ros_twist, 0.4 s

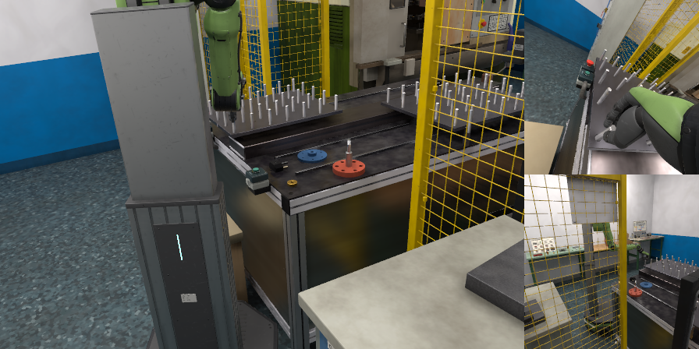R 553 -105 155, 4 4 -100, 100 8 5, 7, tips 15 34 124, 24 54 125, 6 58 125, -10 40 64. Base. Camera -1259 -327 747, 90 6 -43, 3 -100 -7

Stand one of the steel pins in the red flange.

twist: {linear: {x: -0.013, y: -0.023, z: 0.105}, angular: {x: 0.06, y: -0.04, z: -0.11}}
gripper: {position: 0.000}
thumb: {thumb_x: 0.000, thumb_y: 0.000, thumb_z: 0.000}
index: {index_x: -0.001, index_y: -0.004, index_z: -0.001}
middle: {middle_x: 0.000, middle_y: -0.003, middle_z: 0.000}
ring: {ring_x: 0.000, ring_y: 0.001, ring_z: -0.003}
cmd_vel: {linear: {x: 0.000, y: 0.000}, angular: {z: 0.000}}
